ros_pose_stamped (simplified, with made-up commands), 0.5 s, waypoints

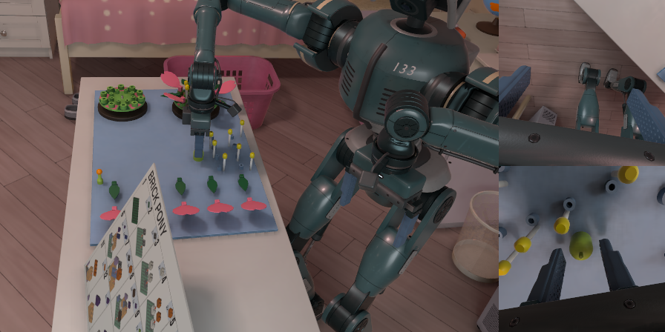R 368 -303 45, 1 -1 -100, 59 81 0, 40. L 409 252 257, 0 0 -100, 0 -100 0, 110. Base. Camera 1037 584 858, -55 -57 -61, -77 63 10
right_pose: {position: {x: 0.3675, y: -0.3030, z: 0.0453}, orientation: {x: 0.311, y: 0.950, z: -0.001, w: 0.004}}
right_gripper: {position: 0.0398}
left_pose: {position: {x: 0.4093, y: 0.2517, z: 0.2571}, orientation: {x: 1.000, y: 0.000, z: 0.000, w: 0.000}}
left_gripper: {position: 0.1100}
base: {forward: 0.0000, left: 0.0000, turn_left: 0.000}

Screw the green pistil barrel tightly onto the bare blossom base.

right_pose: {position: {x: 0.3672, y: -0.3027, z: 0.0351}, orientation: {x: 0.311, y: 0.950, z: -0.001, w: 0.005}}
left_pose: {position: {x: 0.4093, y: 0.2518, z: 0.2572}, orientation: {x: 1.000, y: 0.000, z: 0.000, w: 0.000}}
base: {forward: 0.0001, left: 0.0000, turn_left: 0.000}
